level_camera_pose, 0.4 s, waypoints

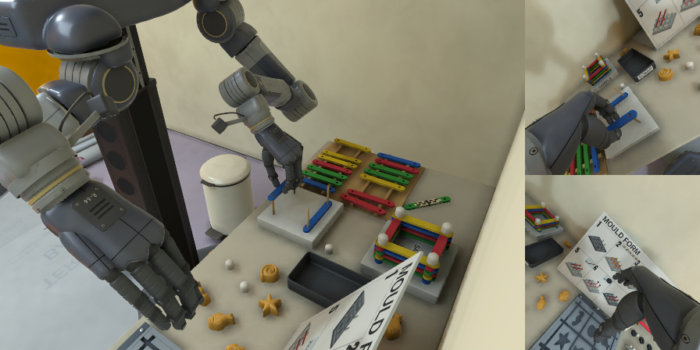R -153 344 280, 0 100 0, 90 0 -43, 96, tips 15 -12 123, 21 106 124, 4 106 125, -13 107 122, -28 104 102. L 8 526 691, 0 100 0, -79 0 61, 14, tips 15 -32 124, 23 -61 125, 6 -61 125, -10 -40 64, -21 -39 58. Base. Camera 1397, -4 58 81, 100 7 0
R462586320500600500590500457096t500500500i500500500m500500500r500500500l500500500 L502631423500600500421500561014t500500500i500500500m500500500r500500500l500500500 B500500500

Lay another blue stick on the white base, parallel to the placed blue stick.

L502640423500600500421500561011t501498499i500502500m500501500
